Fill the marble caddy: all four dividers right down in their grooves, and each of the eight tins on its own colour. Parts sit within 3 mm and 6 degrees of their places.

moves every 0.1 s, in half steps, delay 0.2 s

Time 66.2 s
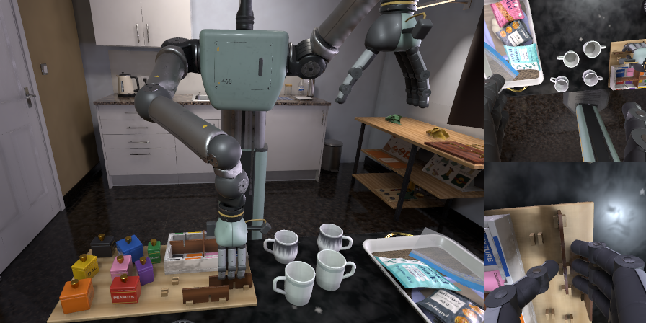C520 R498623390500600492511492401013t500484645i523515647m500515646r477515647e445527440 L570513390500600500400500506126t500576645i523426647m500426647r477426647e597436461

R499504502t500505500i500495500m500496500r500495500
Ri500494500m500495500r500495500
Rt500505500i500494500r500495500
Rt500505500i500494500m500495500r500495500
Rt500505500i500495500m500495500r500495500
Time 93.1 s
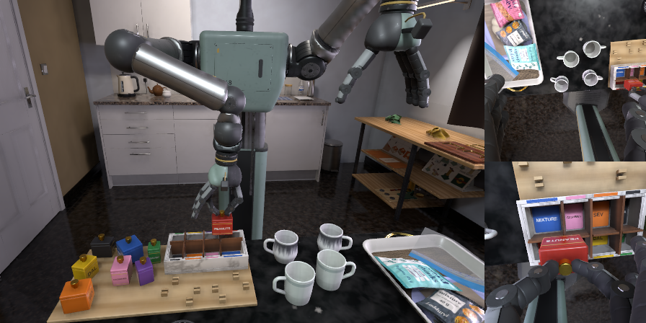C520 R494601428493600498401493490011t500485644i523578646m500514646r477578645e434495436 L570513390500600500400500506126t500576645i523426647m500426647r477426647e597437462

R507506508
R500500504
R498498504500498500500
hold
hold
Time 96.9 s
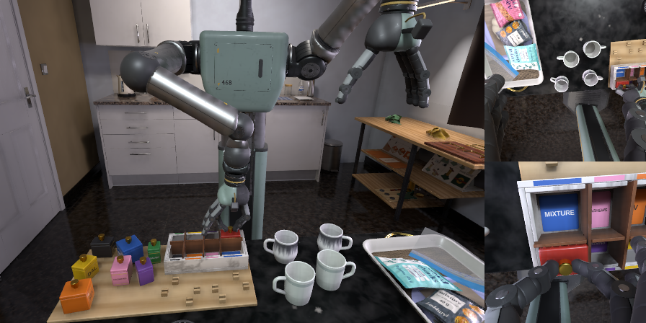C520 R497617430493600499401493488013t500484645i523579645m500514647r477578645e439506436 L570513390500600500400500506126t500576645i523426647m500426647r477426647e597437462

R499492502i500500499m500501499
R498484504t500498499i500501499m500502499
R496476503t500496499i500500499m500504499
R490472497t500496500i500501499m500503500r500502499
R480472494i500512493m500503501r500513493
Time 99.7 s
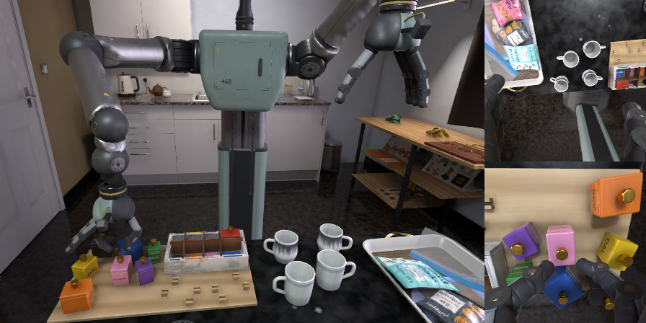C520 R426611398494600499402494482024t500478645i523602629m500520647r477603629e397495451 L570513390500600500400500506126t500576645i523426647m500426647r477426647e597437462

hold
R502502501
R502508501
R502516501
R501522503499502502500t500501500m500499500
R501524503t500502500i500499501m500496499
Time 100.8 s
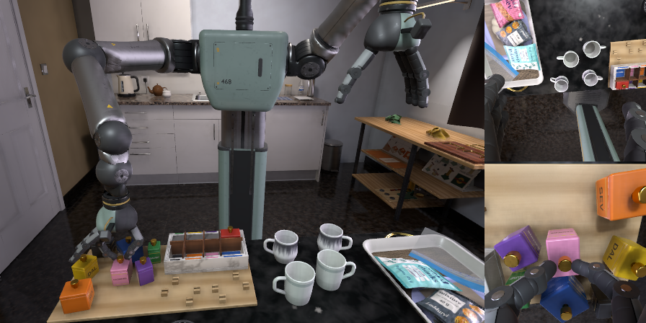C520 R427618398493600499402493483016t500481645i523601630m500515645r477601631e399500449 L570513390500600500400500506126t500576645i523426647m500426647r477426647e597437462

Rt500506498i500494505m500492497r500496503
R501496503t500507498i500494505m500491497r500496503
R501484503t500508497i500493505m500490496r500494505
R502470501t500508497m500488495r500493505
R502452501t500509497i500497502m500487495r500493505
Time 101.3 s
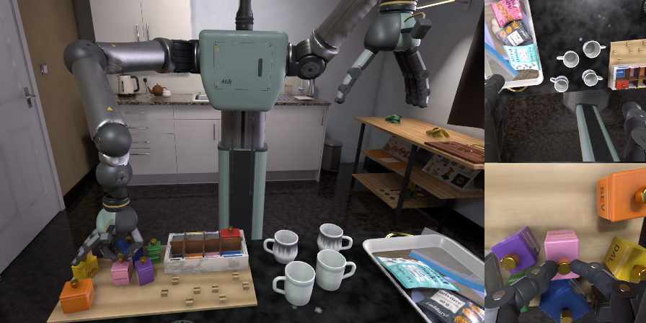C520 R426618398493600499402493483012t500483644i523595636m500513645r477596635e399500449 L570513390500600500400500506126t500576645i523426647m500426647r477426647e597437462

R501438503t500510496i500496503m500486494r500496502
R501432503i500495503m500486494r500496503e498458504
R504438505i500496502r500496503
R520454509i500499500r500495503
R541470513i500498501r500500499
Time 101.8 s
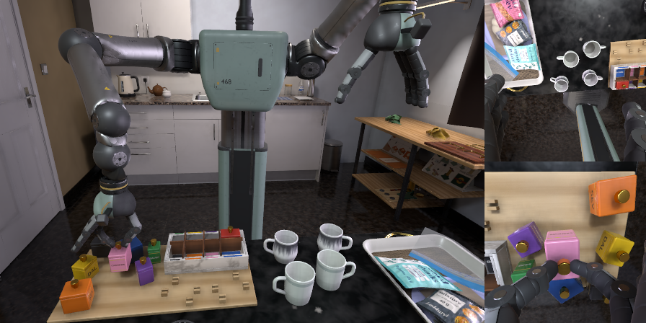C520 R427604398493600498402493483011t500484644i523587641m500512645r477589640e396490451 L570513390500600500400500506126t500576645i523426647m500426647r477426647e597437462

R563484518500502500500i500495502
R581494523i500495503r500499500
R598500530500502500500i500496502r500494503
R607498533500504500500i500496502
R613498534
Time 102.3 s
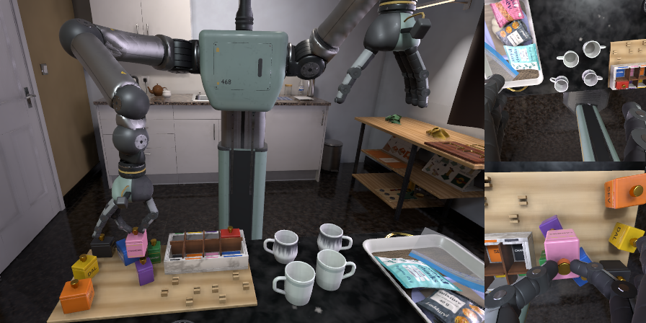C520 R442599403493600498402493484011t500484644i523582643m500512645r477586641e402489447 L570513390500600500400500506126t500576645i523426647m500426647r477426647e597437462

R612498533500502500500r500496502
R605498532500504500500
R597500532
R583506527
R566510520
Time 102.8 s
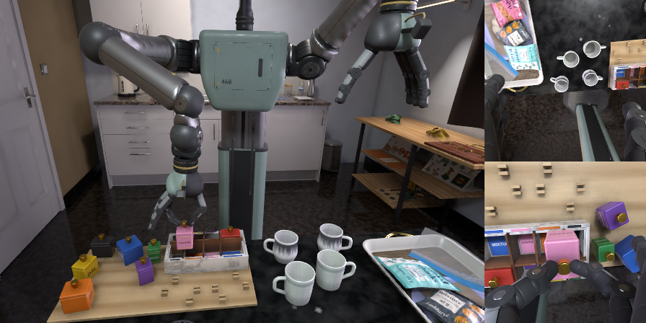C520 R472599411493600499401492487011t500484644i523579645m500512645r477579645e420491439 L570513390500600500400500506126t500576645i523426647m500426647r477426647e597437462

R538510514500502500500e537510490
R516508509e521504495
R504504505
hold
hold
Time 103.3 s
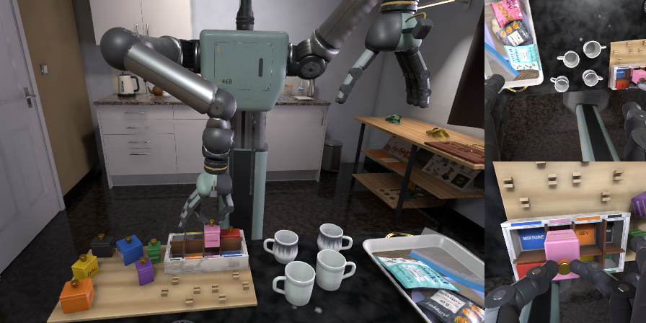C520 R485602415492600499401492488011t500484644i523579645m500512645r477578645e429494437 L570513390500600500400500506126t500576645i523426647m500426647r477426647e597437461

hold
hold
hold
R497498501
hold
hold
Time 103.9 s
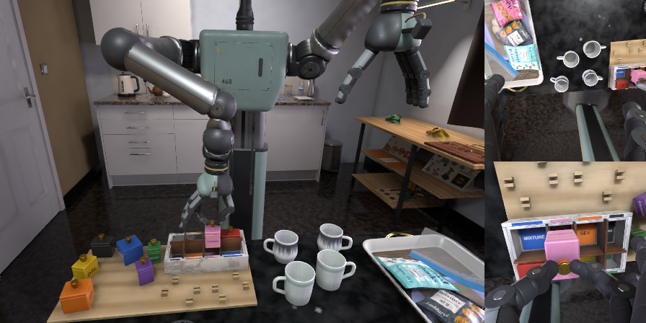C520 R485602415492600499401492488011t500484644i523579645m500512645r477578645e429494437 L570513390500600500400500506126t500576645i523426647m500426647r477426647e597437462

hold
R496500503
R495504502501500498500
R496506500
R497508501
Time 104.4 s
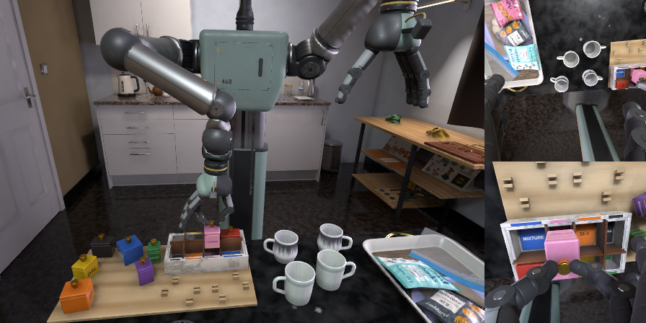C520 R484602415493600499401493488011t500484644i523579645m500512645r477578645e428494437 L570513390500600500400500506126t500576645i523426647m500426647r477426647e597437462

R499510502
R499510502
R500510504
R499510506
R497508505
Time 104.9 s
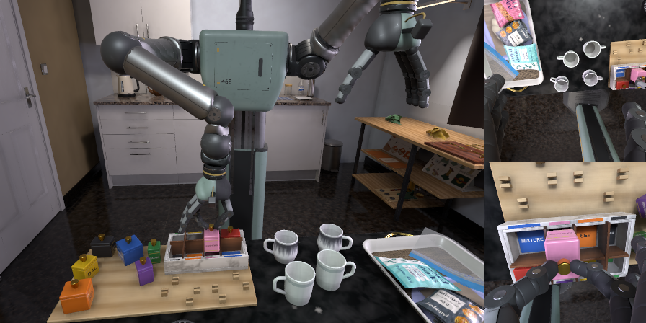C520 R484605415493600499401493488011t500484644i523579645m500512645r477578645e429496437 L570513390500600500400500506126t500576645i523426647m500426647r477426647e597437462

R498508504
R498510504
R499510502
R499508502
R499508502
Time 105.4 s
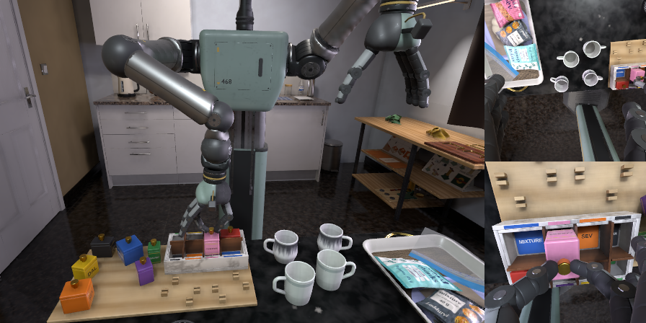C520 R484608415493600499401493488011t500484644i523579645m500512645r477578645e429498437 L570513390500600500400500506126t500576645i523426647m500426647r477426647e597437462

R499510502
R499510502
R499508502
R499508502
R499510502
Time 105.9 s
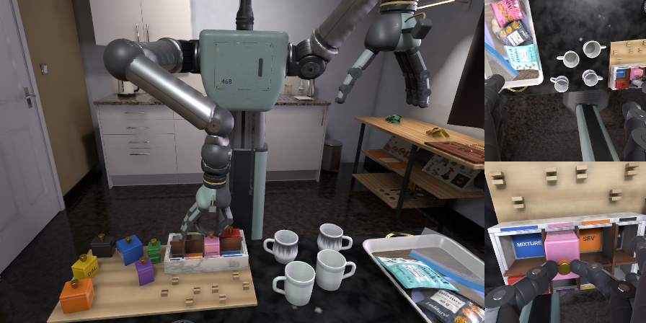C520 R484611415493600499401493488011t500484644i523579645m500512645r477578645e430500437 L570513390500600500400500506126t500576645i523426647m500426647r477426647e597437462

R498510504
R498508504
R499508502
R499510502
R499510502
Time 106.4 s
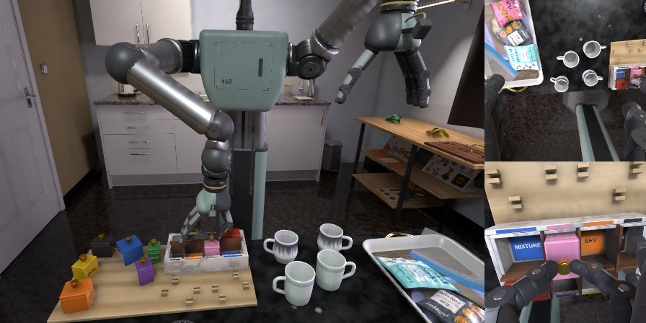C520 R484614415493600499401493488011t500484644i523579645m500512645r477578645e430502437 L570513390500600500400500506126t500576645i523426647m500426647r477426647e597437462

R499508502
hold
hold
R498498504t500508497i500499500m500487495
Rt500503499m500495498
Rt500499500i500501500m500501500
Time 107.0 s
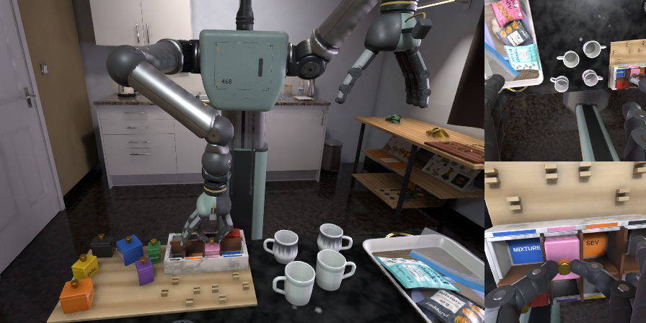C520 R484616415493600499401493488013t500483644i523578645m500513645r477578645e431503437 L570513390500600500400500506126t500576645i523426647m500426647r477426647e597437462

Ri500501500
R497496501t500499500
R497492501t500499500m500501500
R499484502t500498500m500502500
R496478503t500498500
R488474498500506500500i500505497m500503500r500506497
R476476489500514500500t500498500i500513492m500504500r500514492
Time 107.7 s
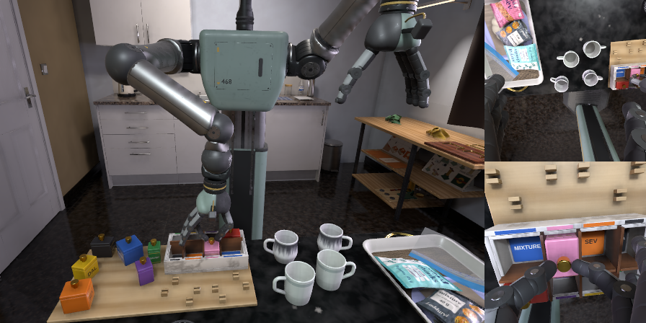C520 R484613415493600499401493488017t500481644i523579645m500515645r477578645e430501437 L570513390500600500400500506126t500576645i523426647m500426647r477426647e597437461

R454486480498524499500i500514492m500504501r500516491
R432494470498534499500t500498501i500516490r500515490
R413498460500544500500i500512491r500511491
R402498454500552500500i500508493r500508493
R391500450500558500500i500504496r500506495
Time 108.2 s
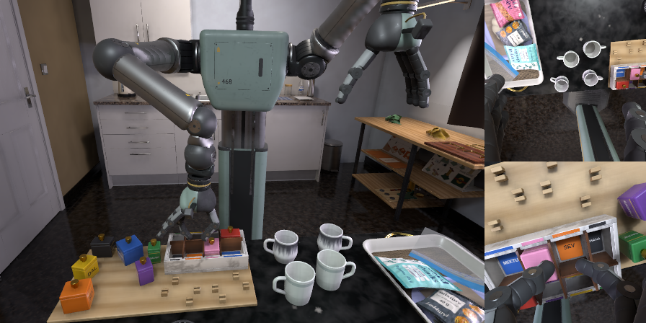C520 R470610408493600501401493515024t500478645i523598633m500520646r477596634e420500439 L570513390500600500400500506126t500576645i523426647m500426647r477426647e597437461

R384498446500562500500
R378498443498566499500i500504496
R378498443498566499500
R382498445500562500500
R389498449500558500500
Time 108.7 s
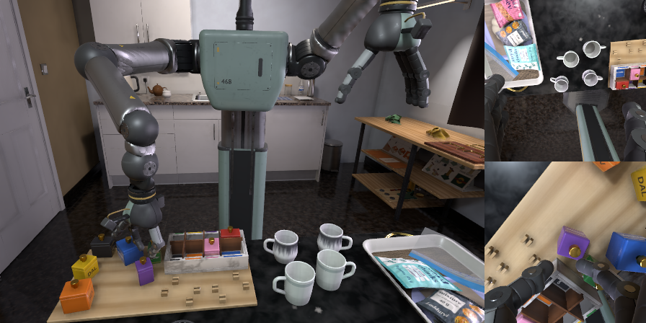C520 R438610392496600504427494568024t500478645i523597634m500520646r477602629e407502445 L570513390500600500400500506126t500576645i523426647m500426647r477426647e597437462

R400498453499554502500
R414496458499548502500i500504497
R429498468499538502500
R448498479499528502500
R470498488497518501500i500504496
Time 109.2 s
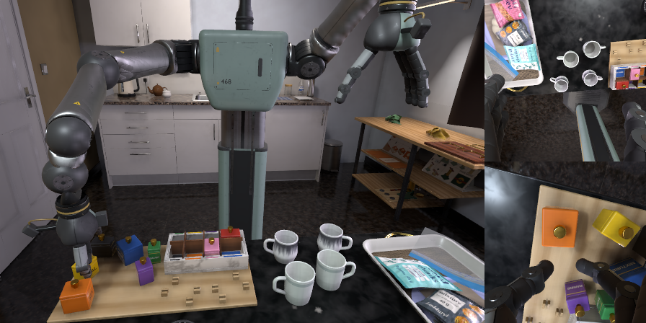C520 R412610379498600507466493594024t500478645i523599633m500520646r477602629e411508443 L570513390500600500400500506126t500576645i523426647m500426647r477426647e597437462

R488498496
R496498503499502502500i500504497
R500498504
hold
Ri500501499
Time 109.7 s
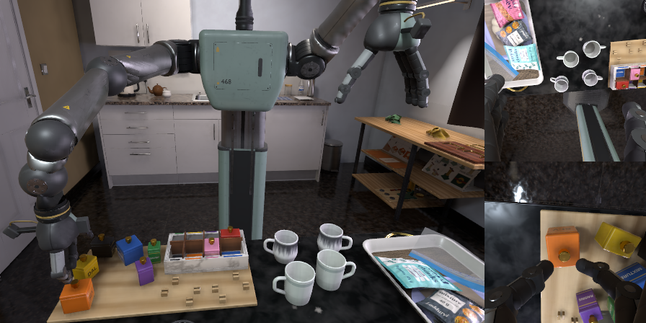C520 R408611377498600506475494597024t500478645i523601630m500520646r477602629e415510442 L570513390500600500400500506126t500576645i523426647m500426647r477426647e597437462

hold
hold
R503496506
R502496508
hold
hold
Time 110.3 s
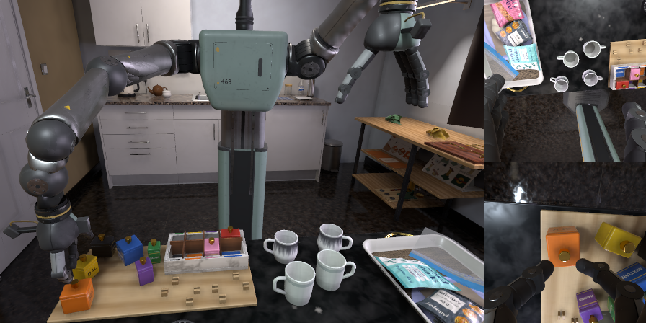C520 R408610377498600506475494597024t500478645i523602629m500520646r477602629e414509442 L570513390500600500400500506126t500576645i523426647m500426647r477426647e597437462

hold
R503504506
R504510505
R504516505
R503522506501502498500t500502500m500499500
R502524505t500504499i500499501m500496499r500499501
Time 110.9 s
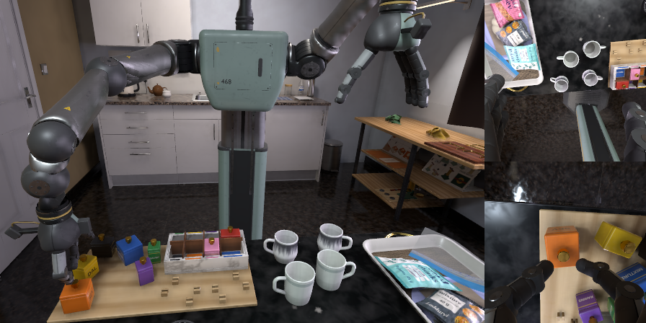C520 R409612377498600506474494596024t500478645i523602629m500520646r477602629e416511442 L570513390500600500400500506126t500576645i523426647m500426647r477426647e597437462

R503522504t500502500i500500499m500499500r500501500
R502518505t500504499i500499500m500496499r500499500
R501512507t500501500i500501499m500500501r500500499
Rt500504500m500497501
Rt500504501m500497501
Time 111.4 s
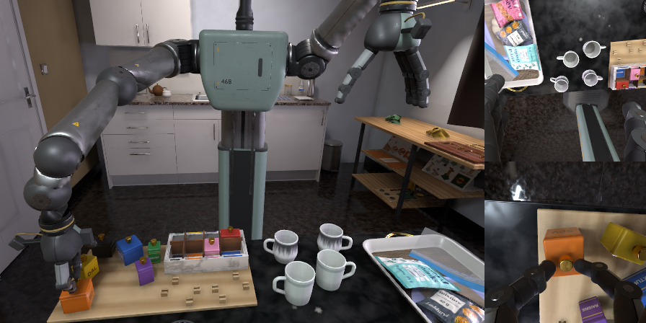C520 R409619377499600507475493597019t500481645i523601630m500517646r477601630e422517441 L570513390500600500400500506126t500576645i523426647m500426647r477426647e597437462

Rt500504500m500495500
Rt500502499i500499501m500495498r500504497
Rt500506497i500495504m500489495r500501499
R502496505t500510495i500494505m500483492r500497502
R504484509500502500500i500494505r500493505
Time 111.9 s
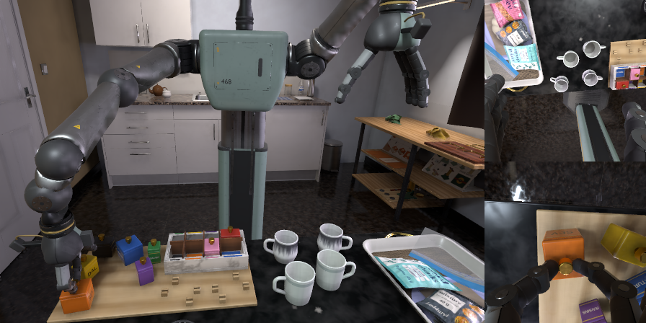C520 R409619377499600507475493597014t500484645i523603629m500515647r477600632e422517441 L570513390500600500400500506126t500576645i523426647m500426647r477426647e597437462

R511470513500508500500t500511496i500494505r500494505
R526450523499522502500i500494505m500484493r500493505
R545436534500536500500i500493505r500493504e431450522
R566426542498550499500i500493504r500494504e436444522
R586430551498562499500i500493504r500493504e451448519
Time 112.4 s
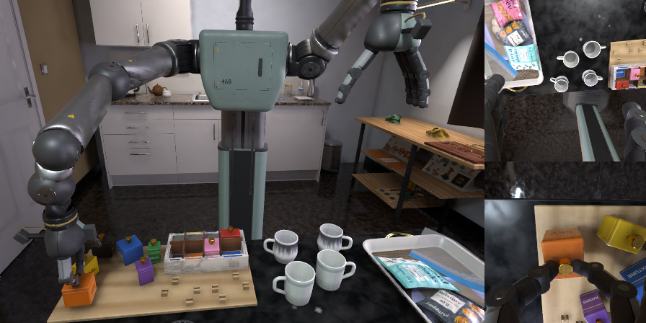C520 R413612380499600506487494599011t500485644i523594636m500514646r477592638e408508444 L570513389500600500400500506126t500576645i523426647m500426647r477426647e597437462

R599446560500576500500i500493504r500493504e467466519
R608464565503584499500i500493504
R613482568501586498500i500493504r500495502
R613494568500588500500
R606498564500586500500i500496502r500496502e518500487
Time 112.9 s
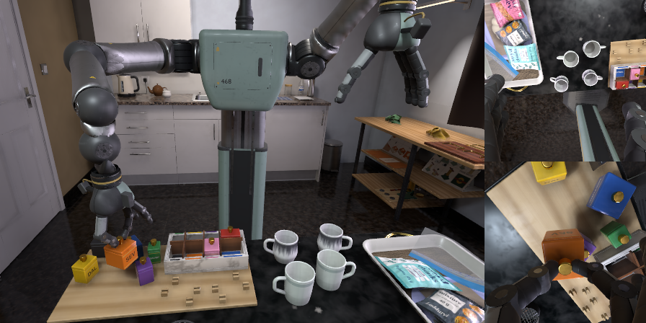C520 R438597394503600505551494586011t500485644i523583643m500514646r477582643e398502450 L570513390500600500400500506126t500576645i523426647m500426647r477426647e597436461

R604498561501582498500e530474478
R591504554501572498500e536478476
R577512546501560498500
R556518535501544498500
R535518523501530498500
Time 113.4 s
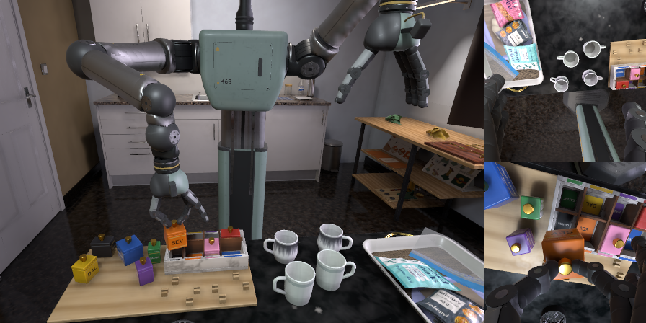C520 R465598410505600502595495530011t500485644i523579645m500514646r477578645e404501446 L570513390500600500400500506126t500576645i523426647m500426647r477426647e597436461

R517508511501516498500
R505502507
hold
hold
hold
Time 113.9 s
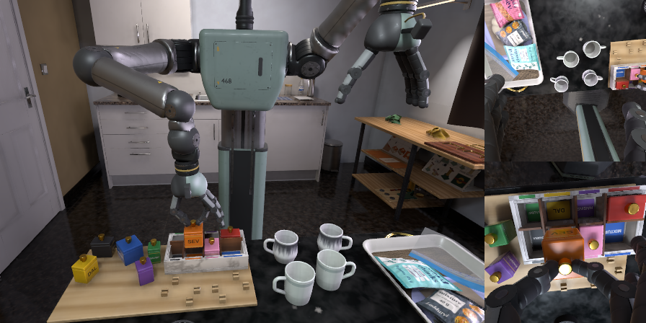C520 R472602415506600502599494511011t500485644i523579645m500514646r477578645e406504445 L570513390500600500400500506126t500576645i523426647m500426647r477426647e597436461

hold
R498498499
R497498496
hold
hold
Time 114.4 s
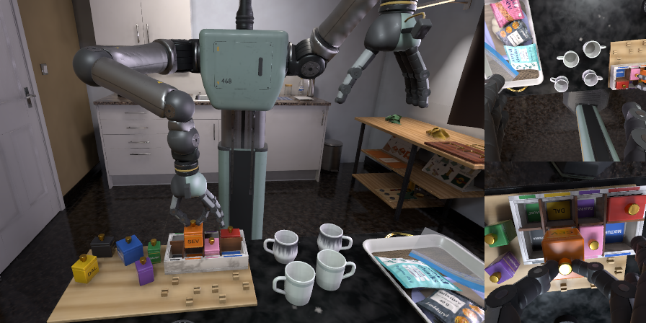C520 R472602414506600502599494511011t500485644i523578645m500514646r477578645e406504445 L570513390500600500400500506126t500576645i523426647m500426647r477426647e597436461

hold
R499500502499500502500
R499504502499502502500
R499506502499502502500
R499508502
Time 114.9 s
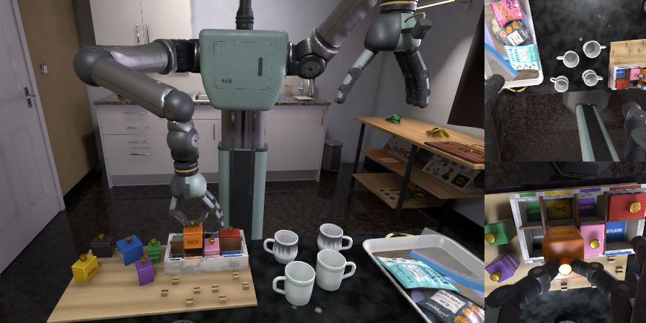C520 R471602414505600502599494511011t500485644i523578645m500514646r477578645e407504445 L570513390500600500400500506126t500576645i523426647m500426647r477426647e597436461

R499508502
R499510502
R498510504
R499508506
R499508506
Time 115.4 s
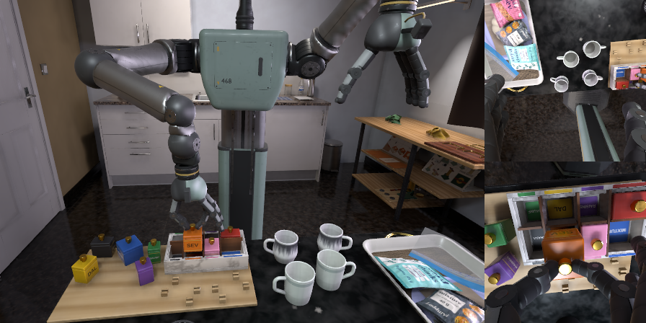C520 R471605414505600501599495510011t500485644i523578645m500514646r477578645e407506445 L570513390500600500400500506126t500576645i523426647m500426647r477426647e597436461

R499508506
R498508504
R500508500
R500510500
R499510502
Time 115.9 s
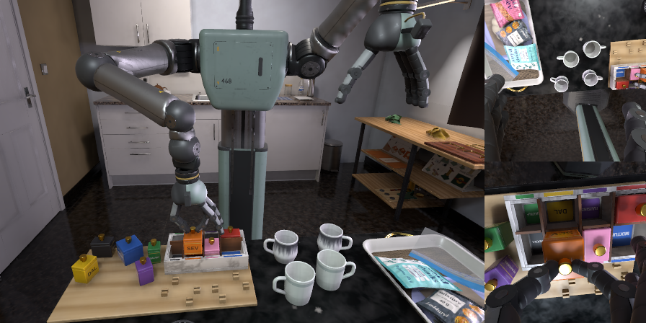C520 R471608414505600502599495510011t500485644i523578645m500514646r477578645e408508445 L570513390500600500400500506126t500576645i523426647m500426647r477426647e597436461

R499508502
R501508503
R501510503
R499510502
R499508502
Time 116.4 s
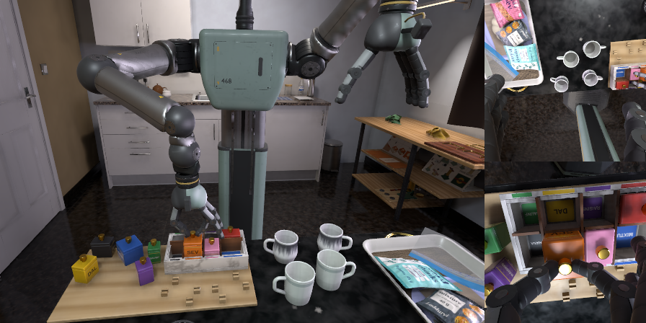C520 R471611414505600502599495510011t500485644i523578645m500514646r477578645e408510445 L570513390500600500400500506126t500576645i523426647m500426647r477426647e597436461

R499508502
R499508502
R501510503
R501510503
R498510504
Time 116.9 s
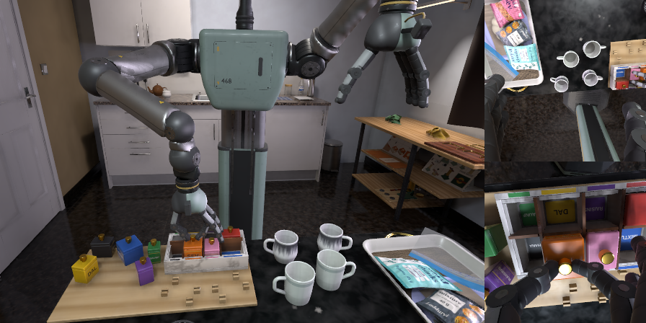C520 R471614414505600502599495510011t500485644i523578645m500514646r477578645e409511445 L570513390500600500400500506126t500576645i523426647m500426647r477426647e597436461

R498506504
R499502502t500511495i500499500m500485494
hold
hold
hold
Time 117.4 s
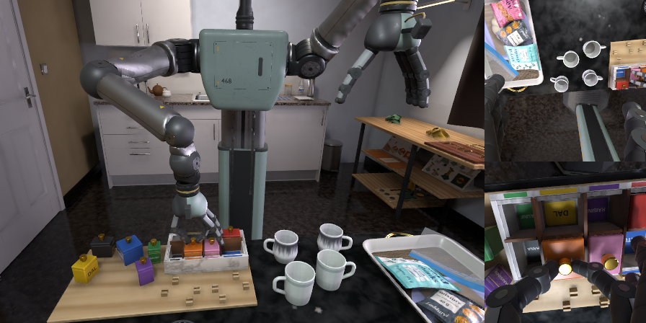C520 R471616414505600502599495510011t500485644i523578645m500514646r477578645e409513445 L570513390500600500400500506126t500576645i523426647m500426647r477426647e597436461

Rt500507497m500489496
Rt500502499m500497499
Rt500499500m500501500
R499496502
Rt500499500
R499492502t500499500m500500499
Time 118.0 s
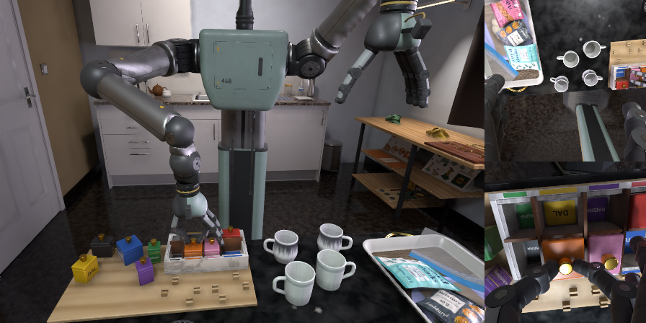C520 R471616414505600502599495510015t500484644i523577645m500516647r477578645e409512445 L570513390500600500400500506126t500576645i523426647m500426647r477426647e597436461

R499484502t500496500m500503500
R496476500500504500500m500504500e496484498
R482474495500520500500i500506497r500506497e487482502
R466476486500538500500t500498500i500513493r500514492
R448482474498556499500t500498500i500514492r500517490
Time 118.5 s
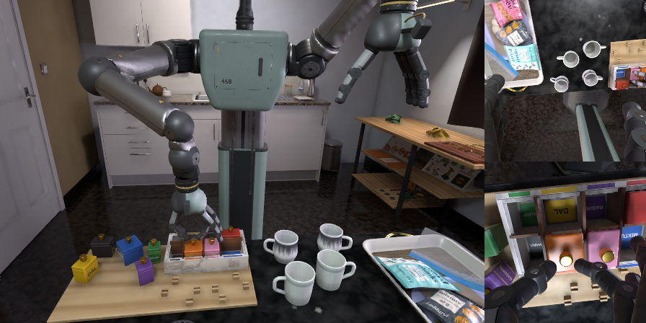C520 R470612413505600501600495504021t500480644i523578645m500519646r477579645e407510445 L570513390500600500400500506126t500576645i523426647m500426647r477426647e597437461

R433494468498570499500i500513492r500516490
R424500464498578499500t500499501i500511492r500512491
R423498461498582499500i500509493r500508494
R429498466498578499500i500507495r500505496
R438498471497570501500e484502512
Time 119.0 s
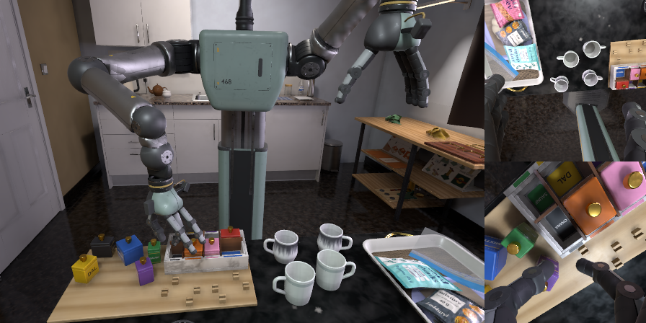C520 R452610404505600497581494442024t500478645i523597633m500520647r477599632e397511451 L570513390500600500400500506126t500576645i523426647m500426647r477426647e597437461

R453498477497550501500i500503498r500501499
R472500485498532499500
R487500495498516499500i500501499r500501499
hold
hold
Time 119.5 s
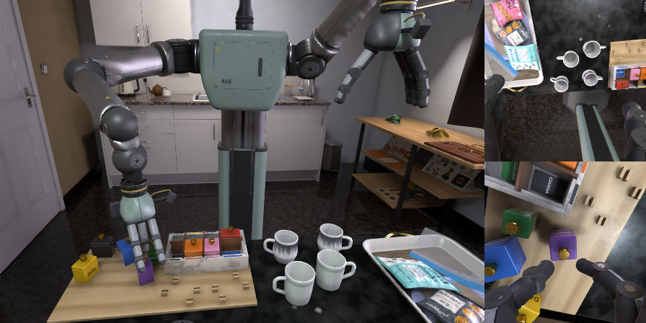C520 R441610398503600494550493414024t500478645i523602630m500520647r477601631e394511454 L570513390500600500400500506126t500576645i523426647m500426647r477426647e597436461

hold
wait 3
R503498504
hold
hold
hold
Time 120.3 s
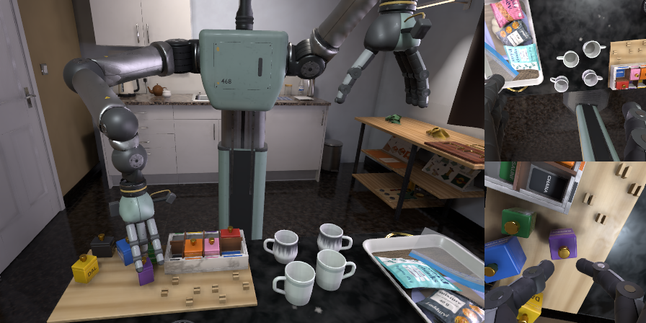C520 R441610398503600494550493414024t500478645i523603629m500520647r477601631e394511454 L570513390500600500400500506126t500576645i523426647m500426647r477426647e597436461

R500504500
R500510500
R501518503
R501524503t500502500m500499500
R501526503t500504499i500499501m500496499r500501499
R499524502500500500500t500501500i500500499m500499500
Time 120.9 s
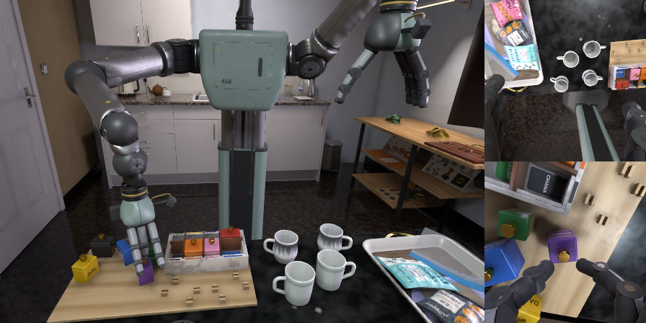C520 R441614398503600494550493414024t500479645i523603629m500520647r477601631e395514454 L570513390500600500400500506126t500576645i523426647m500426647r477426647e597436461

R499520502i500500499r500502498
R502512501t500502500i500501499m500500501r500502498
Rt500505500m500496500
R499500502m500495500
Rt500502500m500497500
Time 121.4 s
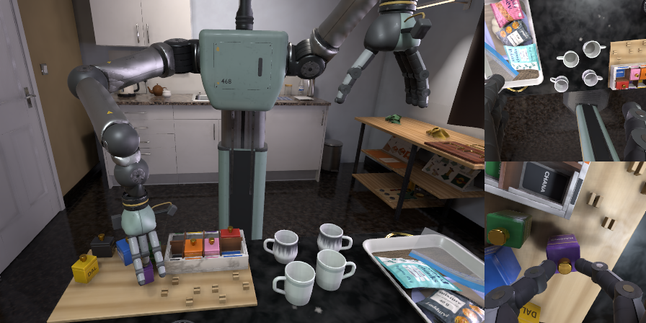C520 R442619398503600494550493414019t500482645i523603628m500518647r477600631e396516454 L570513390500600500400500506126t500576645i523426647m500426647r477426647e597436461

Rt500504499i500498502m500494498r500502498
Rt500508497i500495505m500488495r500499501
R501496503t500511495i500494505m500482492r500495504
R501484503t500511495i500494505m500484493r500493505
R501468503t500512495i500494505m500483493r500493505
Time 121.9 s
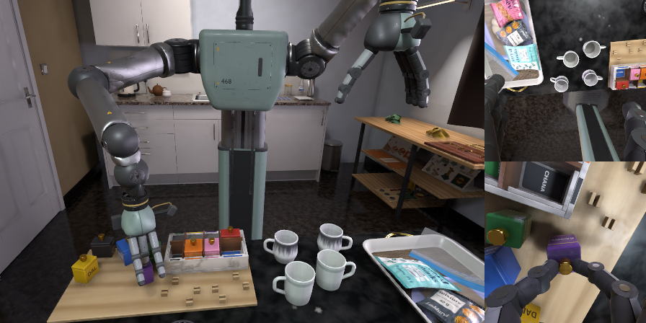C520 R441619398503600494550493414012t500485645i523600632m500514646r477598633e396516454 L570513390500600500400500506126t500576645i523426647m500426647r477426647e597436461

R508450507500494500500t500511496i500494505r500493505
R516434513500488500500t500510496i500493505m500485494r500493504e497464494
R532426524500476500500t500511496m500483493r500493504
R551424536500460500500r500494503e504452488
R566436550502448501500i500496503r500493503e514452483
